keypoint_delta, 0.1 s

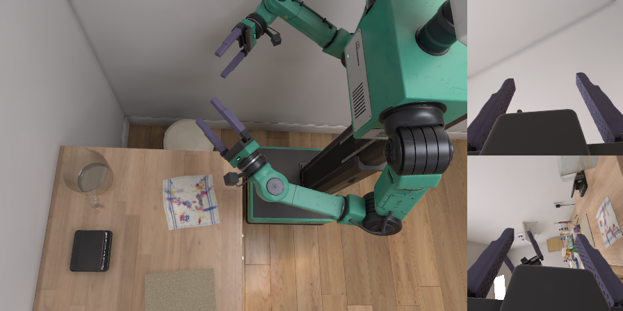R 56 827 533, -58 3 -81, 23 97 -12, 80. L 17 733 335, -67 -12 73, -36 92 -18, 80. Camera 1933, 10 95 30, 99 -10 0

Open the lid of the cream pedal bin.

R507517498512519483485524524 L500511534510513507481501487
